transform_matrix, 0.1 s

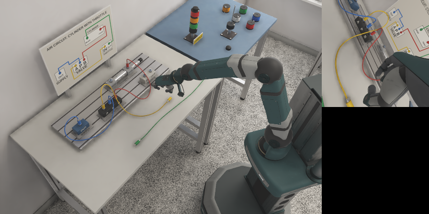R 441 -433 950, -7 -22 -97, 83 -56 7, 15, tips 18 25 107, 17 68 108, 6 43 75. Base. Camera 748 518 2095, -18 -59 -79, -96 29 0
matrix: 0.558 0.827 -0.069 0.441 0.801 -0.559 -0.216 -0.433 -0.217 0.065 -0.974 0.950; gripper: 0.015; thumb: 0.018 0.025 0.107; index: 0.017 0.068 0.108; middle: 0.006 0.043 0.075
base: 0.000 0.000 0.000

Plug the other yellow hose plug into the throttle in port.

matrix: 0.646 0.758 -0.090 0.410 0.748 -0.652 -0.126 -0.441 -0.154 0.014 -0.988 0.917; index: 0.016 0.069 0.107
